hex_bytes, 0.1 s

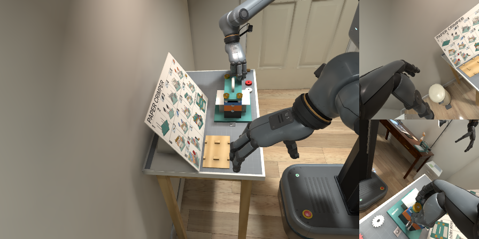R 170 667 937, 0 100 -2, 9 -2 -100, 34, tips 17 22 124, 26 72 124, 6 72 125, -13 40 66. L 119 451 337, 0 100 0, 100 0 -9, 96, tips 17 13 122, 29 -106 123, 6 -107 125, -18 -107 121. Base. Camera 1609, -9 69 72, 99 14 0

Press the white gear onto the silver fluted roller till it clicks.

80A7FD7F88038085D5A6B800800800800800800800800800800800800800800800800800800000800800800800800800800800800800800800800800800
